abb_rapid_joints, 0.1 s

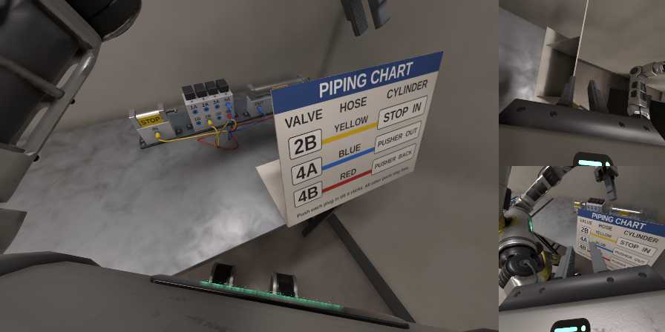R joints 31 69 41 107 -42 109 -14, 256 -335 402, 30 83 -47, 94 -34 0, 28. L joints 107 2 -78 53 -54 80 5, 480 -131 331, -13 -65 -75, -75 -43 50, 24. Torso joints 391. Base. Head 8 53. Camera 113 10 405, 59 8 -80, 14 -99 0
T_ROB_R: MoveAbsJ [31.1,69.3,40.7,107.4,-41.5,108.7,-14.0], vmax, fine, tool0;
T_ROB_R: g_MoveTo 28.1;
T_ROB_L: MoveAbsJ [107.1,1.7,-77.7,53.2,-54.3,80.5,5.3], vmax, fine, tool0;
T_ROB_L: g_MoveTo 24.3;
Set_torso [390.9];
Set_base [0.0,0.0,0.0];
Set_head [8.1,53.3];

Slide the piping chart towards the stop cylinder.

T_ROB_R: MoveAbsJ [31.1,69.3,40.7,107.4,-41.6,108.6,-14.0], vmax, fine, tool0;
Set_base [0.0,0.0,5.3];
